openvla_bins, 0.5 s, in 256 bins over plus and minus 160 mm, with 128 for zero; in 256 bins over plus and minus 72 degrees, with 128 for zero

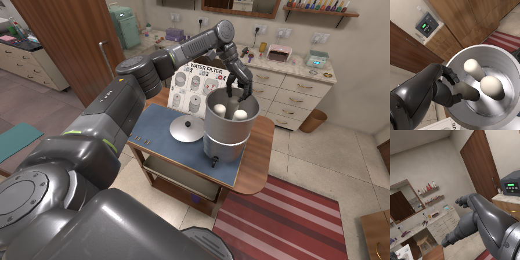R 491 91 63, -15 -52 84, 92 -38 -7, 96, tips 15 -12 123, 21 106 124, 4 106 125, -13 107 122, -28 104 102. L 164 -135 596, -1 66 75, -85 -40 34, 28, tips 14 -25 125, 24 -67 125, 6 -69 126, -10 -40 66, -22 -39 60. Base. Head 30 48. Camera 1471, 2 -66 -75

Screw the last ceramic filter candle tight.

128 128 128 128 128 128 255 128 128 128 128 128 128 128 128 128 128 128 128 128 128 128 129 122 122 127 123 123 59 129 127 128 128 128 128 128 128 128 128 128 128 128 128 128 128 128 128 128 128
